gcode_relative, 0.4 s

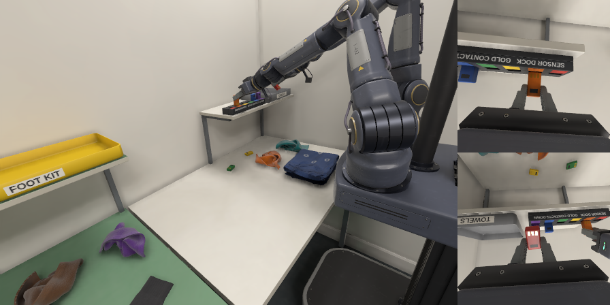R 579 -195 429, 82 6 -57, -7 100 1, 27. L 673 3 392, 88 1 -48, -1 100 1, 27. Base. Camera -5 784 563, 65 -65 -41, -73 -67 -9

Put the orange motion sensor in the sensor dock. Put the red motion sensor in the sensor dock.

T1 G91 G1 X0.0 Y0.0 Z0.0 A0.0 B0.0 C0.0 S0.0
T2 G91 G1 X-0.2 Y-0.4 Z-3.3 A0.0 B0.0 C0.0 S0.7
